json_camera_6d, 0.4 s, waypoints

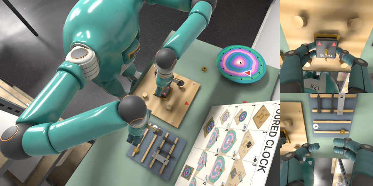R 8 138 624, 11 41 90, -46 83 -32, 32, tips 0 -25 129, 12 24 131, -12 24 131. L 109 -20 770, 8 41 91, -54 79 -30, 50, tips 0 34 145, 12 -34 146, -12 -34 147. Base. Camera 1594, -10 -42 -90
{"right": {"position": [0.008, 0.138, 0.624], "rotation": [0.882, 0.378, -0.283, -0.458, 0.829, -0.322], "gripper": 0.032, "thumb": [0.000, -0.025, 0.129], "index": [0.012, 0.024, 0.131], "middle": [-0.012, 0.024, 0.131]}, "left": {"position": [0.109, -0.020, 0.770], "rotation": [0.840, 0.462, -0.285, -0.536, 0.788, -0.303], "gripper": 0.050, "thumb": [0.000, 0.034, 0.145], "index": [0.012, -0.034, 0.146], "middle": [-0.012, -0.034, 0.147]}, "base": [0.000, 0.000, 0.000]}

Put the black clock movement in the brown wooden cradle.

{"right": {"position": [0.008, 0.137, 0.625], "rotation": [0.882, 0.383, -0.274, -0.459, 0.829, -0.318], "gripper": 0.033, "thumb": [0.000, -0.026, 0.129], "index": [0.012, 0.024, 0.130], "middle": [-0.012, 0.024, 0.130]}, "left": {"position": [0.110, -0.015, 0.781], "rotation": [0.840, 0.461, -0.286, -0.536, 0.788, -0.303], "gripper": 0.036, "thumb": [0.000, 0.017, 0.141], "index": [0.012, -0.019, 0.144], "middle": [-0.012, -0.020, 0.144]}, "base": [0.000, 0.000, 0.000]}
